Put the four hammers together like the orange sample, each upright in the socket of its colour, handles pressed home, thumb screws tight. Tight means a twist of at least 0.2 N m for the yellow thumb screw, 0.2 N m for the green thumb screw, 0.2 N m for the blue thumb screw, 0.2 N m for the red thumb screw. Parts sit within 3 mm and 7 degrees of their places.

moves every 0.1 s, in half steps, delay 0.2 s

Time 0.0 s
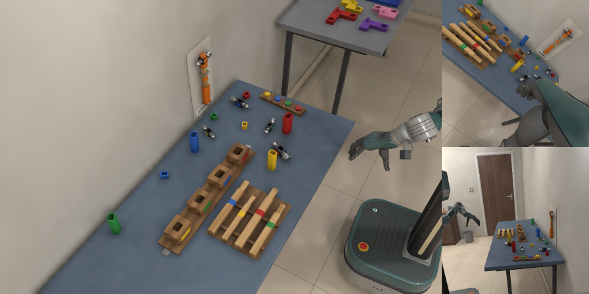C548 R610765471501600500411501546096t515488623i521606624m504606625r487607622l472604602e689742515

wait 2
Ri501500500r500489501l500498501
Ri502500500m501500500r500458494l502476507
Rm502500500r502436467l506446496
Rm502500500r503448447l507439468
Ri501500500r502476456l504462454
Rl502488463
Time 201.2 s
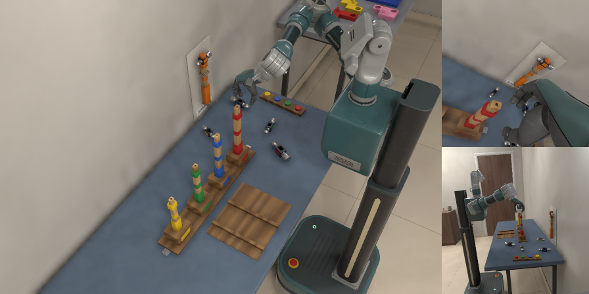C548 R513743532499600499437500578044t515518625i524576625m507576625r490540566l478539560e572686583

R552578537499574498500e489470476
R546580533499574498500e475488478
R545582529501574498500e468516490
R546582523500574500500e469538500
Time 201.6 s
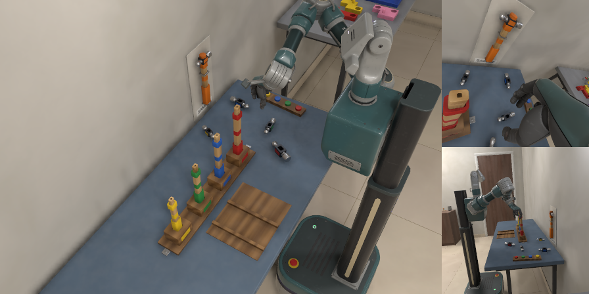C548 R525758540499600499486500599044t515518625i524576625m507576625r490540566l478539560e571679579

R547584512500572500500
R549582499500572500500
R554578477499574498500
R553574458500574500500
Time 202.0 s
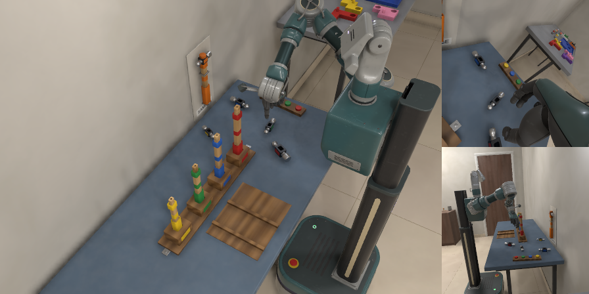C548 R535775544499600500538500592044t515518625i524576625m507576625r490540566l478539560e564689579

R546578448500572500500
R534582451498564501500
R519582466498552501500e486580502
R509570481500536500500
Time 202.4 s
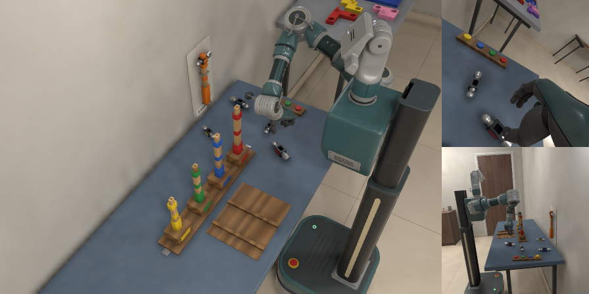C548 R544792535500600500579500562044t515518625i524576625m507576625r490540566l478539560e557704578

R504550493
R501530496
hold
hold
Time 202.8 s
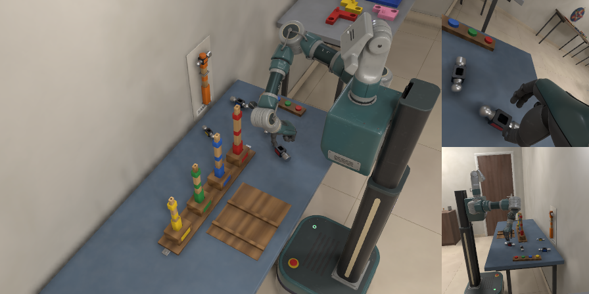C548 R546804532500600500587500548044t515518625i524576625m507576625r490540566l478539560e555714578

hold
R499514498
R499532498
R501544498500502500500
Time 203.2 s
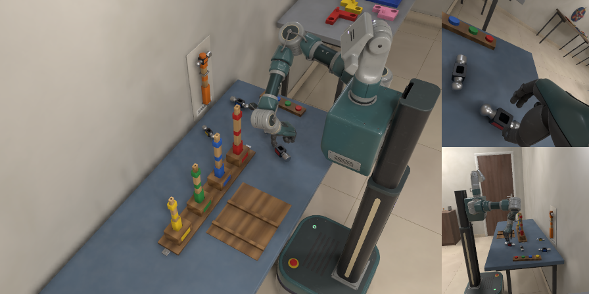C548 R546806532500600500587500549044t515518625i524576625m507576625r490540566l478539560e555715578

R501544498t500503500i500497500m500497500
R499536498t500506499m500497499
R499524498t500502500i500498500m500498500
R499512498i500499500
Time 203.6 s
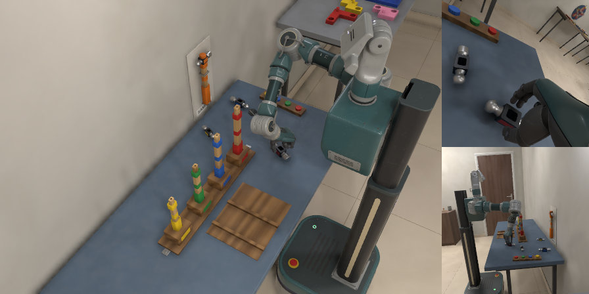C548 R546815532500600500588500548037t515521624i524574625m507574625r490540566l478539560e554721577

hold
hold
Rt500503500i500497500m500497500
Rt500505500i500495500m500495500
Rt500506500i500495500m500495500
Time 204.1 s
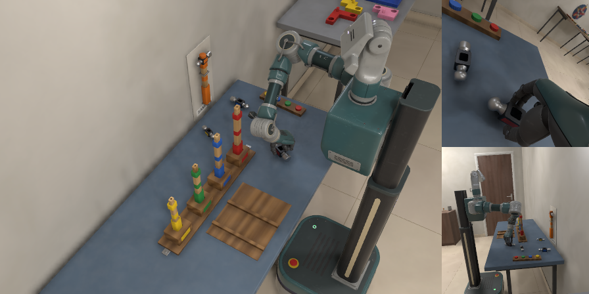C548 R546816532500600500588500548037t515521625i524573625m507573625r490540566l478539560e554722576

Rt500505500i500495500m500495500
Rt500505500i500499500m500499500
Rt500505499i500497499m500497499
Rt501514496i499493498m499493497r500500498l501500498
Rt502523492i498487496m499488495r500500497
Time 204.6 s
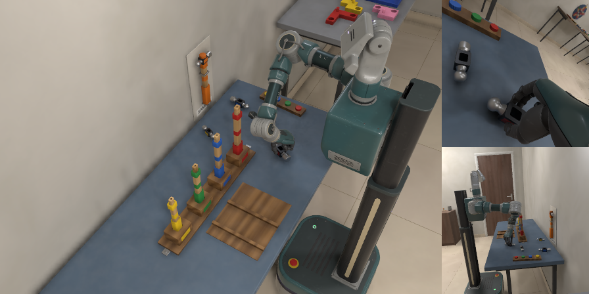C548 R546816532500600500588500548026t515528624i524568625m506568625r490540564l479539558e554722576

Rt502525491i498487496m499487495l501501497
Ri498486496m499487495r500500497
Rr500500497l501500497
Rl500500498
Rr500500497l500500498
R501496498l500500498
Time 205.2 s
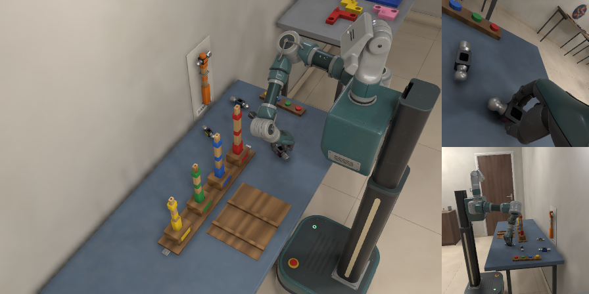C548 R546816532500600500588500548025t515528624i523568625m506568625r490540561l479540555e554722576

R501484498
R500464500500498500500r500501498l500501498
R497434503499488502500
R494410510497474505500
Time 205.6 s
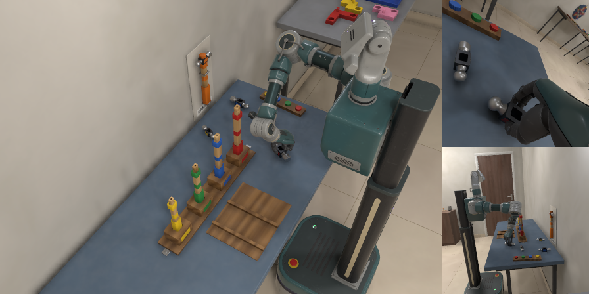C548 R546814532500600500588500548025t515528624i523568625m506568625r490540559l479540553e554720577

R486400523495458505500r499501498l500501499
R476400534495446504500
R467402538494440502500e542418517
R464402535494436500500e545424512
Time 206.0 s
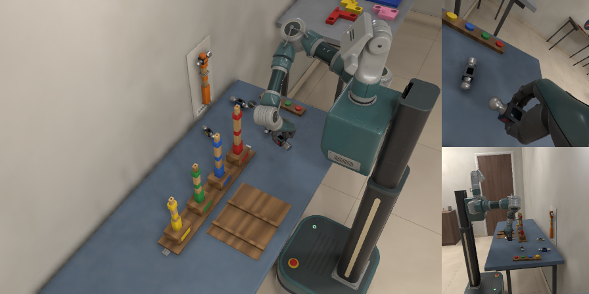C548 R542793537497600496571505571025t515528624i523568625m506568625r490542556l478541551e560705581

R467400522493434498500e549428513
R471396506493432496500e548432507
R475396492493432496500e544438500
R474396482494432493500e539444498
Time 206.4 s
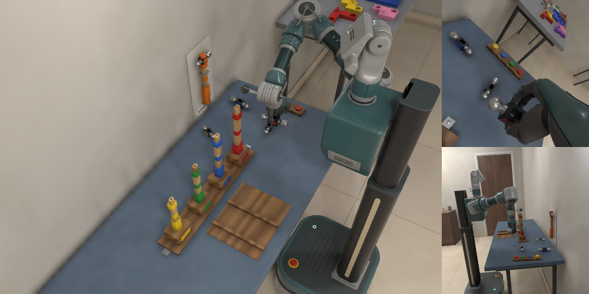C548 R536775542501599490536509593025t515528624i523568625m506568625r490542556l478541551e570689583

R472398475496430493500e531450493
R467398470496430493500e526458491
R459404466496432493500e517464487
R450410462498432492500
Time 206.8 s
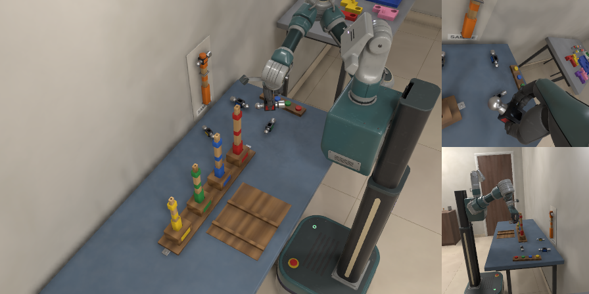C548 R530754539511599488488513598025t515528624i523568625m506568625r490542556l478541551e576678582

R437420459498434492500
R424434459498436492500
R414456460498440492500
R411476463498444492500
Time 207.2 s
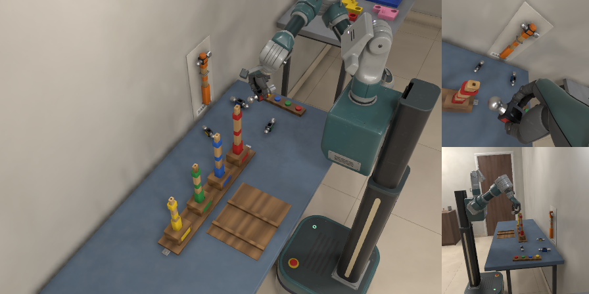C548 R519736531521598493444518581025t515528624i523568625m506568625r490542556l478541551e574674578

R427506470498456492500t501524492m500488496r500501500
R449530481496470495500
R476538490497486497500
R493530496e492510500
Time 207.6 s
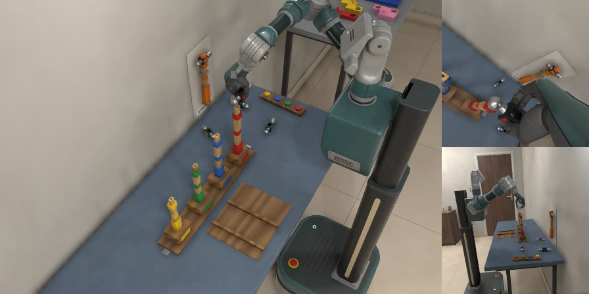C548 R502734525528596500420523556025t515528624i523568625m506568625r490542556l478542551e564678573

R501514496
hold
hold
hold
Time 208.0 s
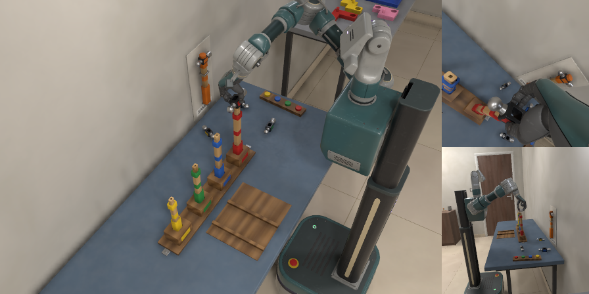C548 R500739525529596500418525552025t514528624i523568625m506568625r490542556l478542551e563679573

R499500498502500499500
R495502497506500498500
R493502496507502496500
R492502494507504496500
